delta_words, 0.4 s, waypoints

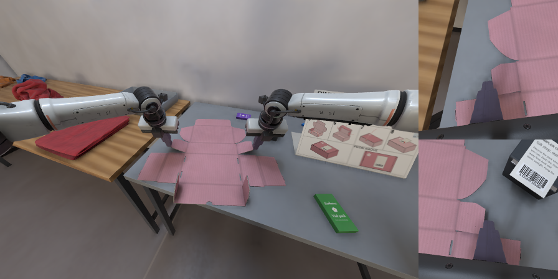R 202 415 449, 4 94 34, 100 -2 -7, 0. L -180 414 467, -1 94 35, 100 1 -2, 0. Base. Head 0 40. Camera 1237, 0 64 77, 100 0 0

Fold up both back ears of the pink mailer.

R left 32 up 23 tipaway 2 ccw 3 tipleft 10 L right 32 up 22 near 3 tipaway 1 cw 3 tipright 10 B500500500
